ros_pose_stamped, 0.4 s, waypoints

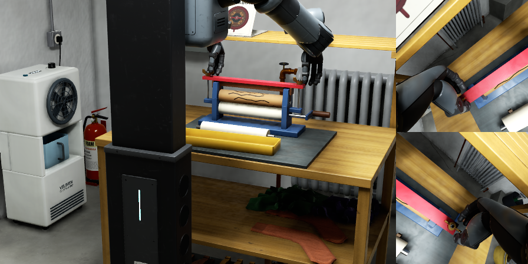R 642 -246 215, -41 2 -91, 91 -3 -41, 29, tips 16 24 124, 26 70 125, 6 70 124, -15 69 121. L 653 117 221, -41 1 -91, -91 2 41, 29, tips 17 -24 124, 26 -69 125, 6 -70 124, -15 -70 121. Base. Camera -1504 -742 673, 88 38 -29, 39 -92 0
right_pose: {position: {x: 0.6417, y: -0.2464, z: 0.2147}, orientation: {x: -0.704, y: -0.679, z: 0.145, w: 0.150}}
right_gripper: {position: 0.0291}
right_thumb: {thumb_x: 0.0165, thumb_y: 0.0239, thumb_z: 0.1237}
right_index: {index_x: 0.0256, index_y: 0.0696, index_z: 0.1248}
right_middle: {middle_x: 0.0056, middle_y: 0.0695, middle_z: 0.1243}
right_ring: {ring_x: -0.0146, ring_y: 0.0695, ring_z: 0.1212}
left_pose: {position: {x: 0.6530, y: 0.1166, z: 0.2213}, orientation: {x: 0.683, y: -0.701, z: -0.150, w: 0.143}}
left_gripper: {position: 0.0289}
left_thumb: {thumb_x: 0.0170, thumb_y: -0.0240, thumb_z: 0.1237}
left_index: {index_x: 0.0255, index_y: -0.0691, index_z: 0.1248}
left_middle: {middle_x: 0.0056, middle_y: -0.0697, middle_z: 0.1242}
left_ring: {ring_x: -0.0146, ring_y: -0.0699, ring_z: 0.1211}
base: {forward: 0.0000, left: 0.0000, turn_left: 0.000}

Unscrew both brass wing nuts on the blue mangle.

right_pose: {position: {x: 0.6409, y: -0.2457, z: 0.2108}, orientation: {x: -0.704, y: -0.679, z: 0.144, w: 0.150}}
right_gripper: {position: 0.0153}
right_thumb: {thumb_x: 0.0165, thumb_y: 0.0320, thumb_z: 0.1237}
right_index: {index_x: 0.0243, index_y: 0.0611, index_z: 0.1248}
right_middle: {middle_x: 0.0056, middle_y: 0.0637, middle_z: 0.1243}
right_ring: {ring_x: -0.0133, ring_y: 0.0606, ring_z: 0.1213}
left_pose: {position: {x: 0.6525, y: 0.1164, z: 0.2117}, orientation: {x: 0.680, y: -0.704, z: -0.151, w: 0.143}}
left_gripper: {position: 0.0153}
left_thumb: {thumb_x: 0.0171, thumb_y: -0.0316, thumb_z: 0.1237}
left_index: {index_x: 0.0243, index_y: -0.0604, index_z: 0.1249}
left_middle: {middle_x: 0.0056, middle_y: -0.0639, middle_z: 0.1252}
left_ring: {ring_x: -0.0144, ring_y: -0.0623, ring_z: 0.1212}
